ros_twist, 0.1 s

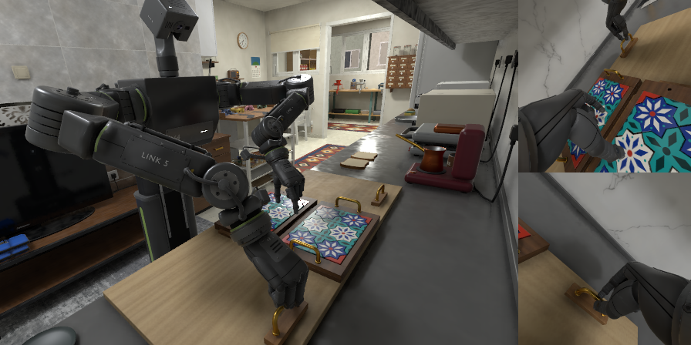R 672 -272 965, 0 -1 -100, 100 1 0, 0, tips 13 28 104, 14 45 106, 5 37 59, -9 34 52, -18 34 47. L 510 -16 978, 1 0 -100, -94 34 -1, 43, tips 13 -1 104, 13 -77 105, 5 -37 62, -8 -34 55, -18 -33 49. Base. Camera 844 -537 1294, -59 73 -34, 79 61 -5

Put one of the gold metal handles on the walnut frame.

right_twist: {linear: {x: -0.077, y: 0.044, z: 0.089}, angular: {x: 0.00, y: 0.00, z: 0.50}}
right_gripper: {position: 0.000}
right_thumb: {thumb_x: 0.000, thumb_y: 0.000, thumb_z: 0.000}
right_index: {index_x: 0.000, index_y: 0.000, index_z: 0.000}
right_middle: {middle_x: -0.001, middle_y: 0.000, middle_z: -0.012}
right_ring: {ring_x: 0.001, ring_y: 0.010, ring_z: -0.008}
right_little: {little_x: 0.000, little_y: 0.000, little_z: 0.000}
left_twist: {linear: {x: 0.106, y: 0.182, z: 0.027}, angular: {x: -0.01, y: 0.00, z: 0.25}}
left_gripper: {position: 0.043}
left_thumb: {thumb_x: 0.000, thumb_y: 0.000, thumb_z: 0.000}
left_index: {index_x: 0.000, index_y: 0.000, index_z: 0.000}
left_middle: {middle_x: 0.000, middle_y: 0.000, middle_z: 0.000}
left_ring: {ring_x: 0.000, ring_y: 0.000, ring_z: 0.000}
left_little: {little_x: 0.000, little_y: 0.000, little_z: 0.000}
cmd_vel: {linear: {x: 0.000, y: 0.000}, angular: {z: 0.00}}
